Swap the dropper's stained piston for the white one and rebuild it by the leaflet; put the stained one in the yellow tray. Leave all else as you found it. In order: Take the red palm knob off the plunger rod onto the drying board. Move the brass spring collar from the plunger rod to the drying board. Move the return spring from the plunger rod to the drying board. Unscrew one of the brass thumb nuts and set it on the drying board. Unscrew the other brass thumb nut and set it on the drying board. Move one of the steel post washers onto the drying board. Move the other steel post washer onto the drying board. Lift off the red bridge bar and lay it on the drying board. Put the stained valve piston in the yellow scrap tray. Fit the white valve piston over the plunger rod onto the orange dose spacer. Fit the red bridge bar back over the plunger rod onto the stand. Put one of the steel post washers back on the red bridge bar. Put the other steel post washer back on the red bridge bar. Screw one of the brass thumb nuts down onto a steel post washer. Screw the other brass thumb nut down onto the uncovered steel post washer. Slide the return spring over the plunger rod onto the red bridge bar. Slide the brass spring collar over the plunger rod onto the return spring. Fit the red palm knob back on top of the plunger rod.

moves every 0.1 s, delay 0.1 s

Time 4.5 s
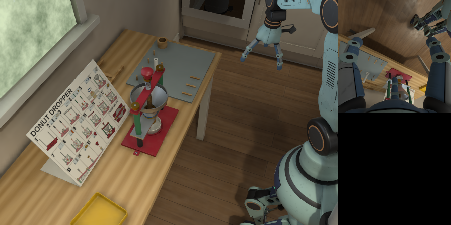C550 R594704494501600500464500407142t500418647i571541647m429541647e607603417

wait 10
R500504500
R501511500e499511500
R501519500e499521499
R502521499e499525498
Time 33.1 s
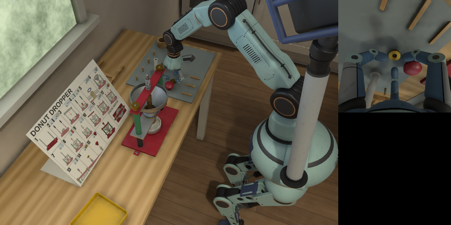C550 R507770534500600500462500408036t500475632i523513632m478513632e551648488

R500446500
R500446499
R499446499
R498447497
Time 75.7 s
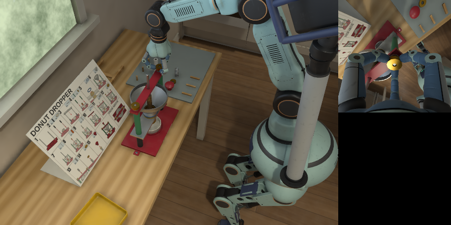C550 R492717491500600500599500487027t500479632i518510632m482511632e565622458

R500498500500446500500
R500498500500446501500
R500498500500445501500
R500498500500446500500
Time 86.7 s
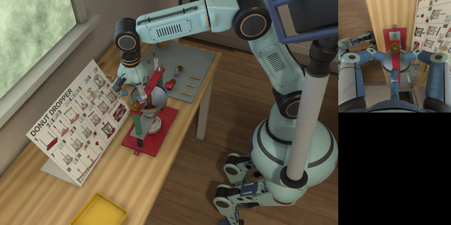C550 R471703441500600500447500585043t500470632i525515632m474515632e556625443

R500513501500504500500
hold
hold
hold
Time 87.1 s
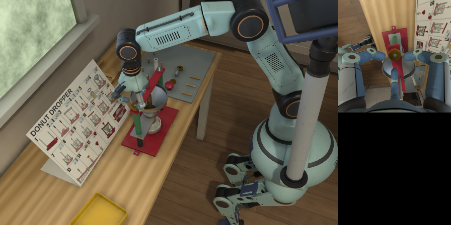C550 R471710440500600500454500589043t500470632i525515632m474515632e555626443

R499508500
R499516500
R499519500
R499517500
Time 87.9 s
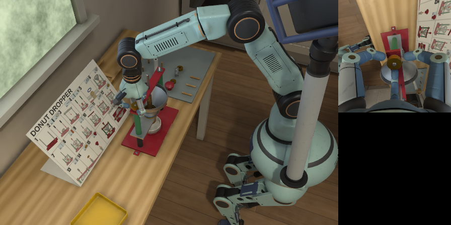C550 R470718441500600500453500589043t500470632i525515632m474515632e553628443

Rt500509500i490494500m510494500
Rt500511500
Rt500503500i499499499m502499499
Rt500505497i494497495m506497495
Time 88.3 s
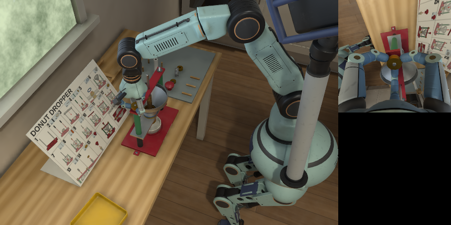C550 R470718440500600500453500589028t500477632i519511633m481511633e553628443

Rt500509494i488493490m512493490
Rt500512493i484491489m515491489
Ri486491490
Ri487492491
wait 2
R500499500500478500500
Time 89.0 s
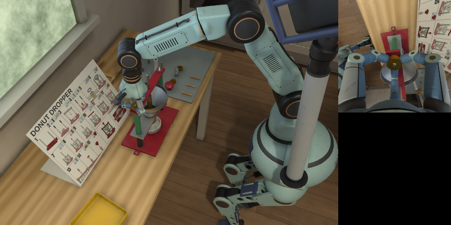C550 R470718440500600500454500589025t500479631i517510631m482510631e553628443

R500499500500455500500
R500499500500447501500
R500499500500446501500
R500499500501447501500
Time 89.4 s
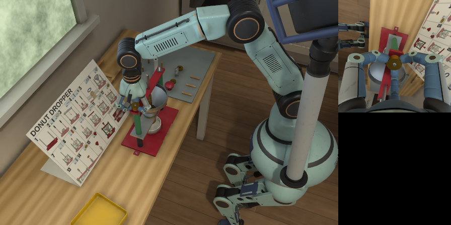C550 R470718440500600500415500552025t500479631i517511631m482510631e553628443

R500499500501447500500
R500499500500446500500t500511493m514493491
R500499501500446500500
R500499501500447501500
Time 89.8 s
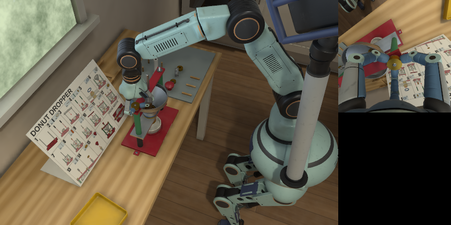C550 R470718440500600500403500474025t500479631i517511631m482510631e552628443

R500499500500446501500
R500499500500446501500
R500499500500446500500
R500499501501446500500
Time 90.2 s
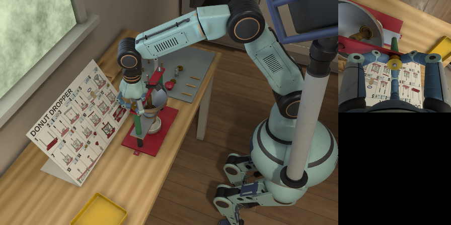C550 R470718440500600500452499412025t500479631i518511631m483511631e553628443

R500499501501446501500
R500499500500446501500
R500499500500446500500
R500499500500447500500
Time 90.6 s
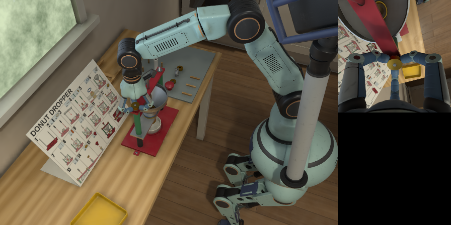C550 R470718440500600500531500405025t500480631i517511631m483511631e553628443

R500499500500447501500t500508496i490493494m510494494
R500499501500447501500t500503498i496497498m504498498
R500499501500450500500t500499500i501500500m499500500
R500499500500469500500t500497500i503501500m498501500
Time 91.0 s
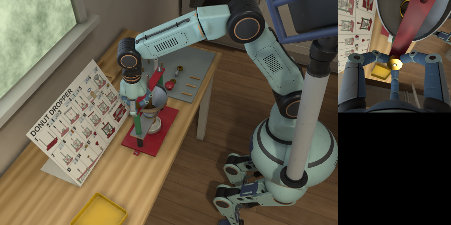C550 R470718440500600500590500456026t500479631i518511631m482511631e553628443

R500499500500489500500t500497500i503501500m498502500
R500500500m499501499
R500501500500500500500
R500500500500504500500
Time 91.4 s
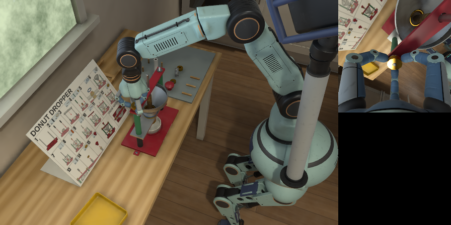C550 R470718440500600500599500483032t500476631i520512631m479512632e552628443

R500500500500522500500
R500500500500541500500
R500500500500551500500t500499500i501500500m499500501
R500500500500552500500t500498501i501500501
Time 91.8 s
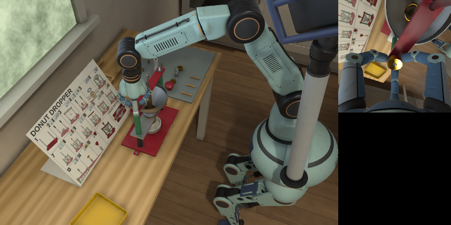C550 R470718440500600500588500453033t500476631i521513631m479513631e552628443

R500500500500552499500
R500500500499552499500i501501501m499501501
R500500500500553500500
R500500500500553500500i501500500
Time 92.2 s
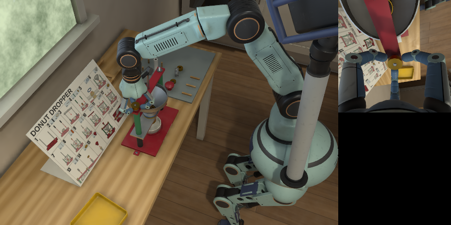C550 R470718440500600500529500404035t500474632i522513632m478513632e552628443

R500500500500552500500m499500500
R500500500500552499500i501500500
R500500500499551499500m499500500
R500500500499553500500
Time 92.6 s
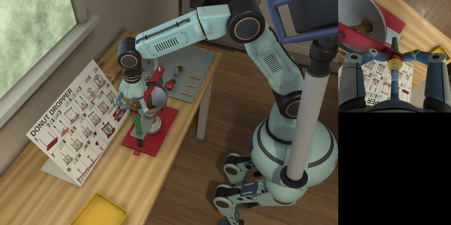C550 R470718440500600500461500408036t500474632i523513632m478513632e553628443

R500500500500553500500
R500500500500553500500
R500500500500552500500
R500500500500552499500
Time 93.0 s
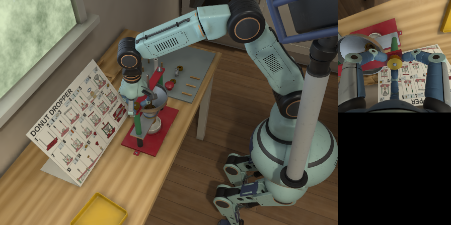C550 R470718440500600500407500463037t500474632i523513632m477513632e553628443

R500500500499552499500
R500500500499553500500
R500500500500552500500
R500500500500553500500
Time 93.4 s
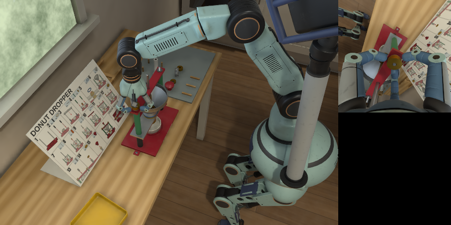C550 R470718440500600500408500540037t500474632i523513632m477513632e553628443

R500500500500552500500
R500500500500552500500
R500500500500551499500
R500500500499552499500
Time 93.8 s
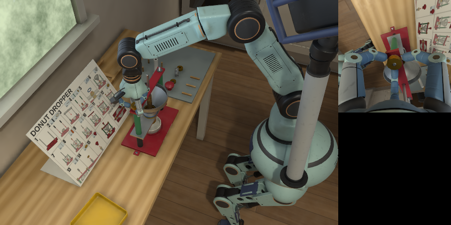C550 R470718440500600500474499596037t500474632i523513632m477513632e553628443

R500500500500553500500
R500500500500552500500t500505500i496498500m504498500
R500500500500552500500
R500500500500549500500i496498500m504498500
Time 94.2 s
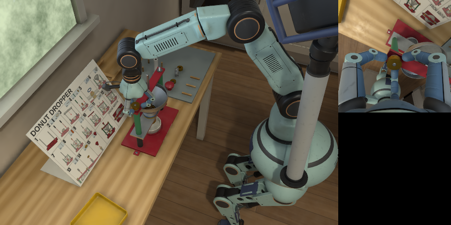C550 R470718440500600500541500591037t500474632i523513632m477513632e553628443

R500500500500531500500t500498500i496498500m504497500
Rt500498500i498499500m500499500
Rt500502499i496498498m504497498
Rt500506497i493496495m508495495
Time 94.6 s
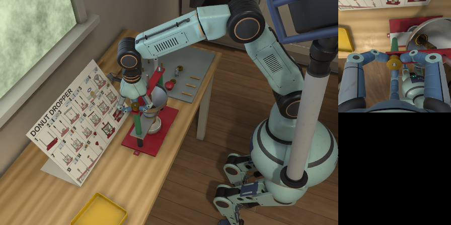C550 R470718440500600500584500555030t500476632i519511633m481511633e553628443

Rt500508496i490494493m511494493
hold
R500499500500488500500
R500499500500468500500
R500499500500454500500i491495495
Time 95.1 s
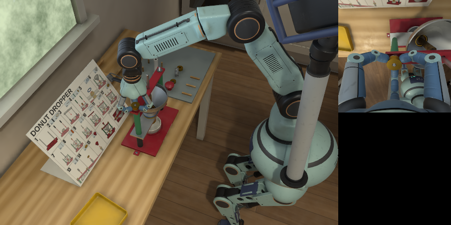C550 R470718441500600500579500561026t500478631i518510632m482511632e553628443

R500499500500448500500
R500499500500447501500
R500499500500447501500
R500499500500447500500
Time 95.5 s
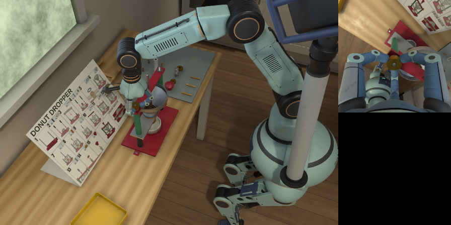C550 R470718440500600500518500598026t500478632i517510632m482510632e553628443

R500499500500448500500
R501499500500448501500
R501499500500448501500
R501499500501448500500
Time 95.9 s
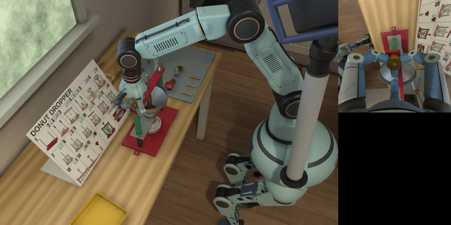C550 R470718440500600500442500581026t500478632i517510632m482510632e553628443

R501499500501447500500
R500499501500448500500
R500499501500447500500
R500499501500448501500
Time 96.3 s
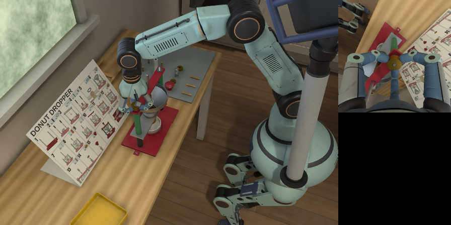C550 R470718440500600500401500516026t500478631i518510632m482511632e553628443

R500499501500449501500
R500499501500448500500
R500499501500448500500
R500499501500449501500
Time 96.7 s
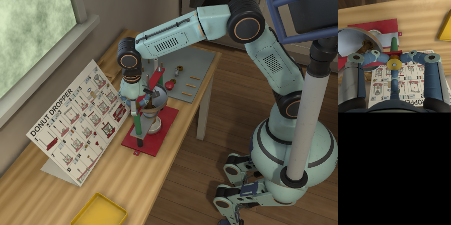C550 R470718440500600500419500441026t500478631i518510632m482511632e553628443

R500499501500448501500
R500499501500448500500
R499499501501448500500
R499499501500447501500
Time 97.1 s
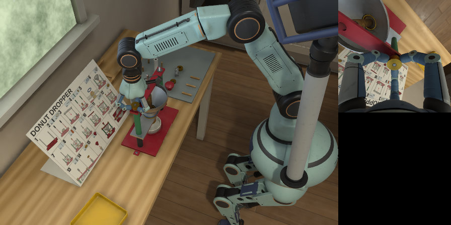C550 R470718440500600500484500401026t500478631i518510632m482511632e553628443

R499499501500447501500
R499499501500448501500
R499499500500448501500
R499499500500448501500t500503499i495497497m505497497
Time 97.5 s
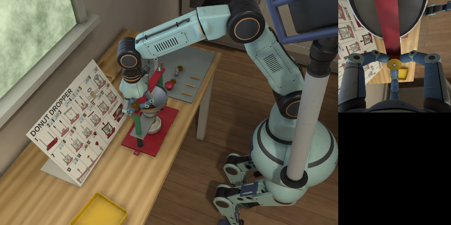C550 R470718440500600500559500419026t500479631i518510632m482511632e553628443

R499499500500448500500t500501500i499500500m501500500
R499499500500460500500t500498500i502501500m498501500
R500500500500480500500t500496500i504502500m497502500
hold
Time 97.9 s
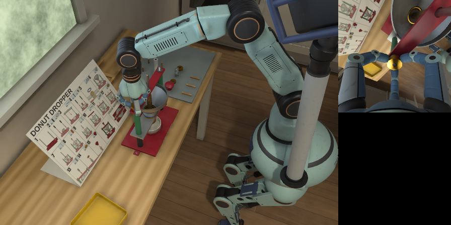C550 R470717440500600500598500479029t500478632i518512633m480511633e552628443

R500500500
Ri502501500m499501500
R500500500500512500500
R500500500500533500500t500499501m499500500
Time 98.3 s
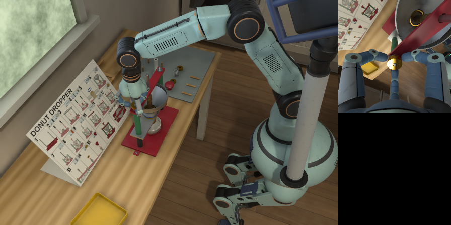C550 R470717440500600500599500483035t500474632i522513632m478513633e552628443

R500500500500548500500
R500500500500551500500
R500500500500551500500
R500500500500553499500
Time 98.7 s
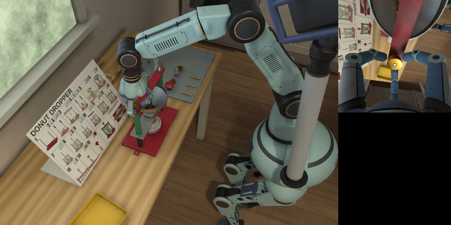C550 R470717440500600500571500429037t500473633i523513632m477513633e553628443

R500500500500553499500
R500500500500552500500
R500500500499552500500
R500500500499553500500
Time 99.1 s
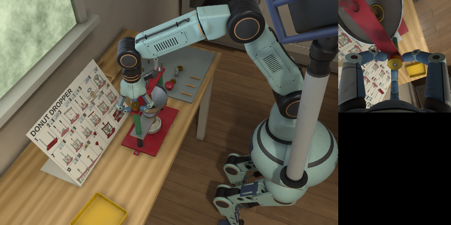C550 R470718440500600500509500400037t500473633i523513632m477513633e553628443

R500500500500553499500
R500500500500551499500
R500500500500552500500
R500500500500553500500
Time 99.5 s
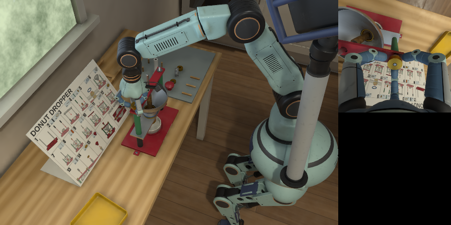C550 R470717440500600500429500430037t500473633i523513632m477513633e553628443

R500500500499552500500
R500500500499552500500
R500500500500553499500
R500500500500552499500
